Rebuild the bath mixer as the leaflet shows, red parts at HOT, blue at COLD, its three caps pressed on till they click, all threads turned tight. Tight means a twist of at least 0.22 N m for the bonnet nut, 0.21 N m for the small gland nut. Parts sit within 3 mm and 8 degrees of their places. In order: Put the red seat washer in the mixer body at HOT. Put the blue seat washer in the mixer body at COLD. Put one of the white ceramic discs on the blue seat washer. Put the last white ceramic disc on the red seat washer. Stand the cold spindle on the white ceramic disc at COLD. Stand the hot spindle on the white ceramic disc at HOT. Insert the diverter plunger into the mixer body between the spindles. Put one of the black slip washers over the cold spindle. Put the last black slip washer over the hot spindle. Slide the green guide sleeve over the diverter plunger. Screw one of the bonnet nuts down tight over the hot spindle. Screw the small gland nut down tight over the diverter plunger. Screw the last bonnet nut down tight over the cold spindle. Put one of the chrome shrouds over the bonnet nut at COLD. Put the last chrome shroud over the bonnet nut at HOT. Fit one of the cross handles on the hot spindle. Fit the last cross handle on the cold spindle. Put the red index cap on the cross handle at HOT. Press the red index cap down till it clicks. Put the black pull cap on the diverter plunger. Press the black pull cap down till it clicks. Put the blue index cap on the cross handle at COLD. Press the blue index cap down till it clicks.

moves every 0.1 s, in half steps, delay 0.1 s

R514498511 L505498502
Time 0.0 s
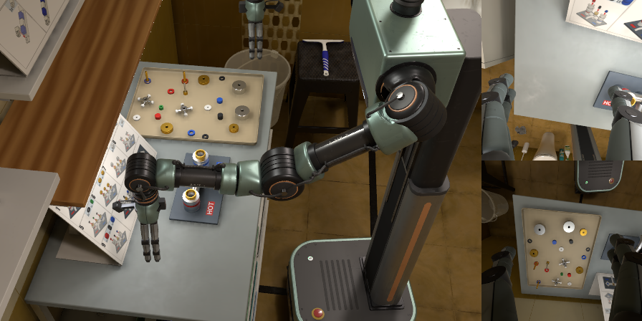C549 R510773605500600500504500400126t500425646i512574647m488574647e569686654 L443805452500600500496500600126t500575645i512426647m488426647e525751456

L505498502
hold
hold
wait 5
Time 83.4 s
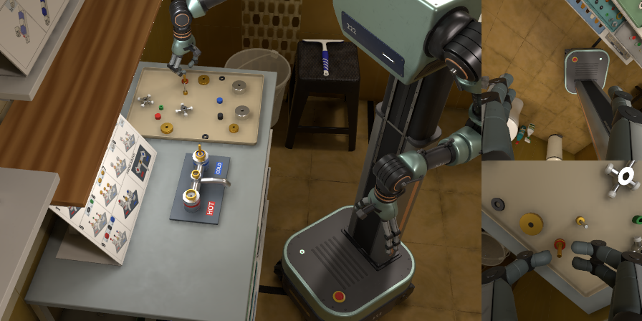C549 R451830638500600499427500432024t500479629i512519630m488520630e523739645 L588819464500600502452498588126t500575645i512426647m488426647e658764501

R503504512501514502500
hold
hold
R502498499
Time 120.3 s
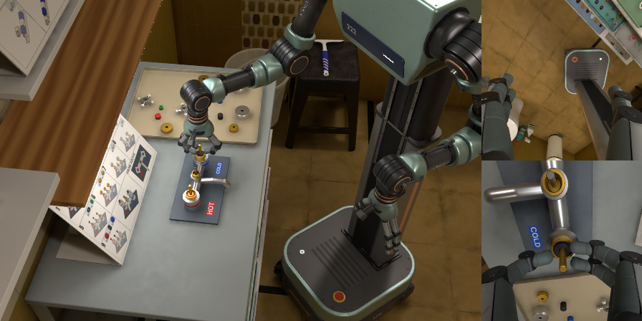C549 R468828541500600500402500520020t500481630i512518631m488518631e536769582 L588819464500600502452498588126t500575645i512426647m488426647e658764501

R510484563500460500500
R513492587500440500500
R513496600500426500500
R516500606500420500500
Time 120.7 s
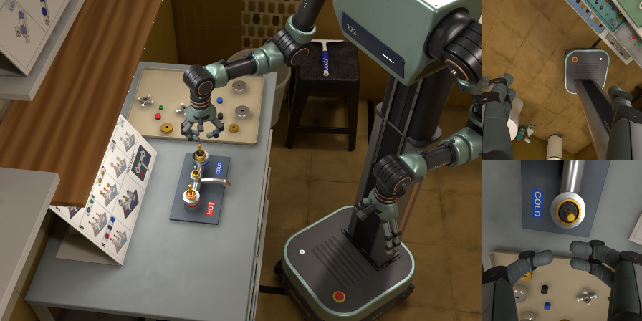C549 R470826557500600500402500479020t500481630i512518631m488518631e538770600 L588819464500600502452498588126t500575645i512426647m488426647e658764501

R515502604500420500500
R515502599500420500500
R516504601502420499500
R515506599502422499500
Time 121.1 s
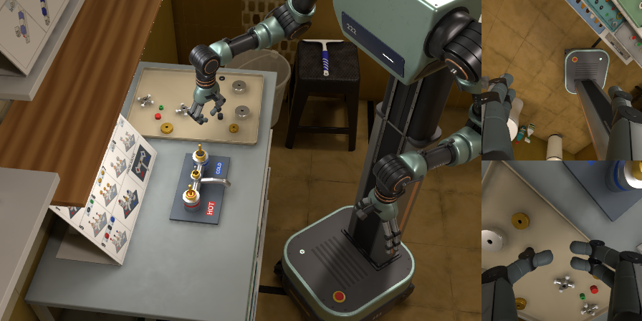C549 R473827580500600500432500427020t500481630i512518631m488518631e539762624 L588819464500600502452498588126t500575645i512426647m488426647e658764501

R514506602499420498500
R515506599499420498500
R516506601500420500500
R516508601500420500500
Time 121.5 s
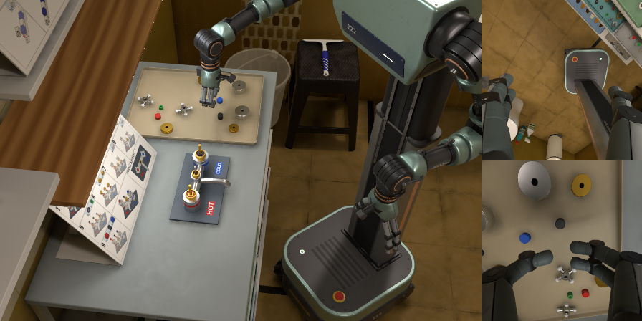C549 R476828599500600500478500403020t500481630i512518631m488518631e538751641 L588819464500600502452498588126t500575645i512426647m488426647e658764501

R515510599500420500500
R515510597500420500500
R513512598500420500500
R513516600500418500500
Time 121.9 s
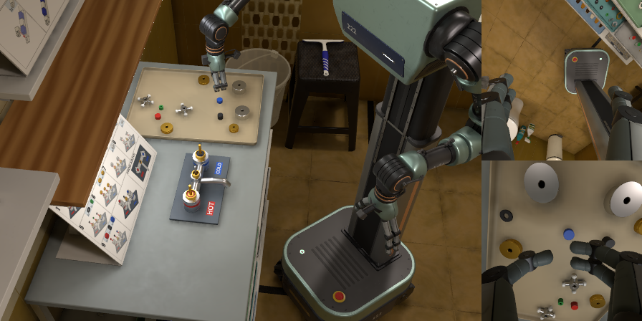C549 R479831624501600500543500410020t500481630i512518631m488518631e533726658 L588819464500600502452498588126t500575645i512426647m488426647e658764501

R514518596501420502500
R514522585501418502500
R510522565500422500500
R509522544502432499500
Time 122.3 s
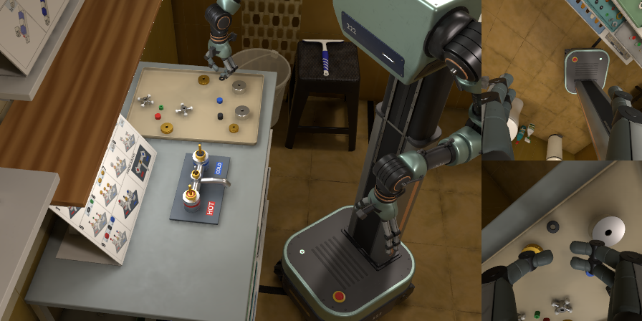C549 R482836642500600499587500450020t500481630i512518631m488518631e533720660 L588819464500600502452498588126t500575645i512426647m488426647e658764501

R507520523502448499500
R504512509500470500500
L501500497
R501498497
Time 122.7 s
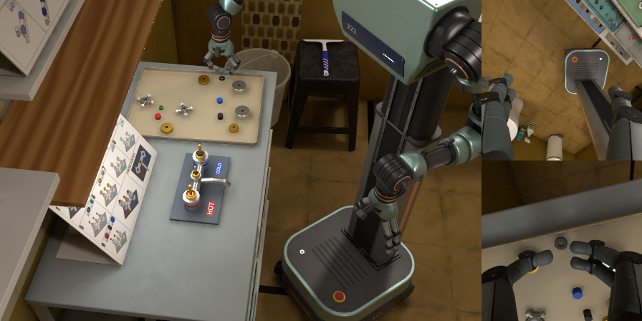C549 R482839646500600500596499472020t500481630i512518631m488518631e535723660 L588819464500600502452498588126t500575645i512426647m488426647e658764501

hold
hold
hold
R500506500
R500514500
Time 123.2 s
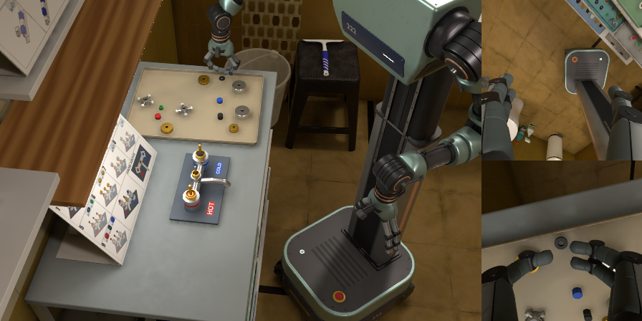C549 R482839645500600500596499472020t500481630i512518631m488518631e536725659 L588819464500600502452498588126t500575645i512426647m488426647e658764501

R500522500
R502526499
R501524497
R501518497
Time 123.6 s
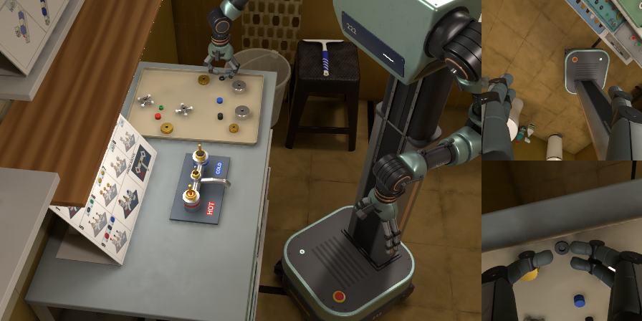C549 R482845646501600499596499472020t500481630i512518631m488518631e539733656 L588819464500600502452498588126t500575645i512426647m488426647e658764501

R501512497
R502504499
R502500499
hold
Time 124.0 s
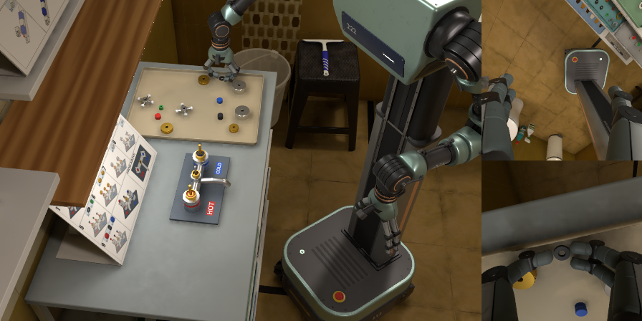C549 R482847645500600500596499472020t500481630i512518631m488518631e539735655 L588819464500600502452498588126t500575645i512426647m488426647e658764501

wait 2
Rt500506500i500495500m500495500
hold
Ri500495500m500495500
Rt500503500i500495500m500495500
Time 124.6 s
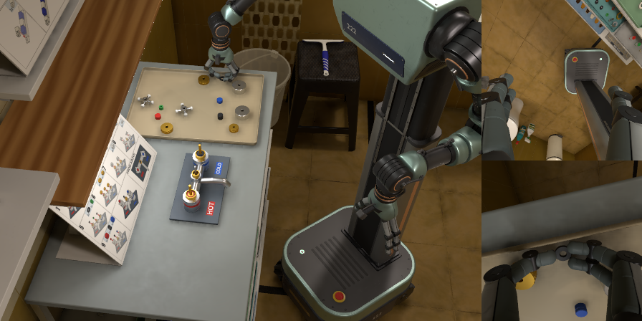C549 R482847645500600500596499472012t500485630i512514631m488515631e539735655 L588819464500600502452498588126t500575645i512426647m488426647e658764501

Rt500500499i500499499m500499499
Rt500502497i500498498m500497498
Rt500504496i500496497m500496497
Ri500497498
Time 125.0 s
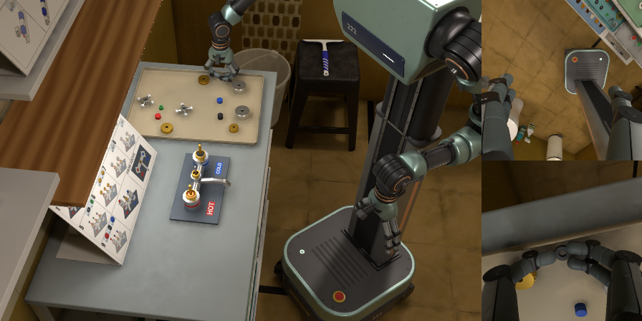C549 R482847645500600500596499472012t500484629i512514630m488514631e539735655 L588819464500600502452498588126t500575645i512426647m488426647e658764501

Rt500505497i500496498m500496498
Rt500505498
hold
hold
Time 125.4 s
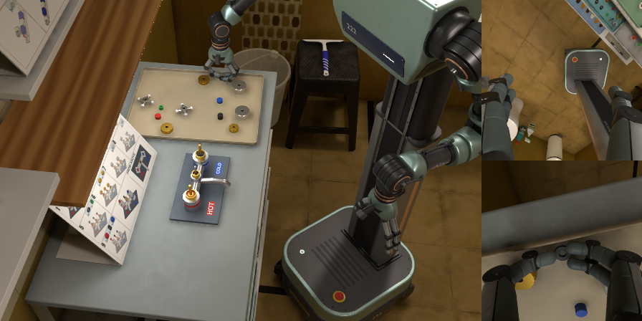C549 R482847645500600500596499472012t500485629i512514630m488514631e539735655 L588819464500600502452498588126t500575645i512426647m488426647e658764501

R502490499
R501480497
R498470484
R497462465501498502500
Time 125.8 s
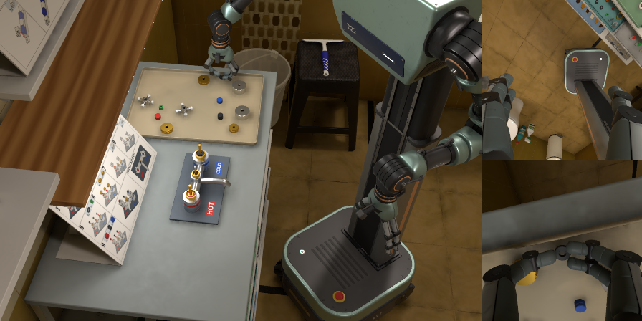C549 R482844644500600500596500472012t500485630i512513630m488514631e538731657 L588819464500600502452498588126t500575645i512426647m488426647e658764501

R494460436
R491460411500496500500
R488464399500494500500
R488466397500494500500
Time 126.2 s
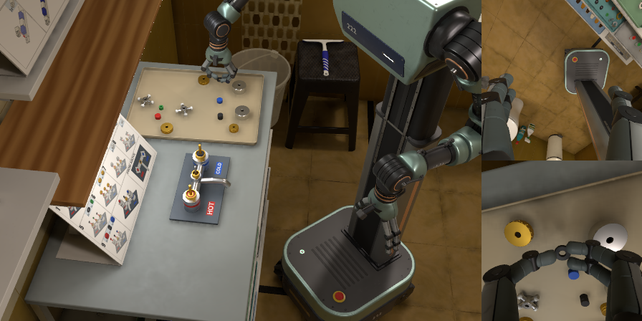C549 R480837630500600500597500475012t500485630i512513630m488514631e536728658 L588819464500600502452498588126t500575645i512426647m488426647e658764501

R487468400500494500500
R487470402500492500500
R488472397500492500500
R488472399500494500500
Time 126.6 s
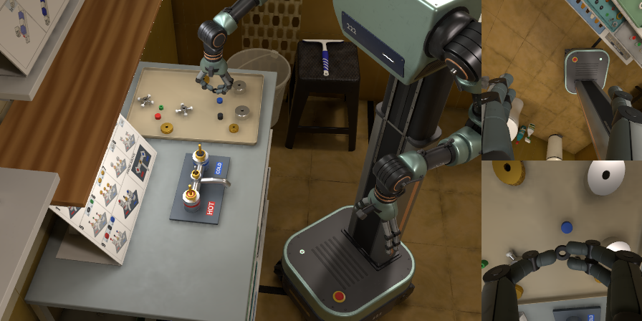C549 R476830606500600500598500480012t500485630i512513630m488514631e537743648 L588819464500600502452498588126t500575645i512426647m488426647e658764501

R488472399500494500500
R488474399500492500500
R490474397500492500500
R488474399500494500500
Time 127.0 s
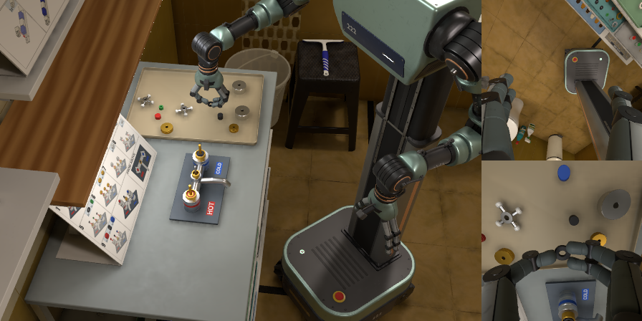C549 R474825586500600500599500485012t500485630i512513630m488514631e538756635 L588819464500600502452498588126t500575645i512426647m488426647e658764501

R488474399500494500500
R488476397500492500500
R488478399500492500500
R488478399500494500500
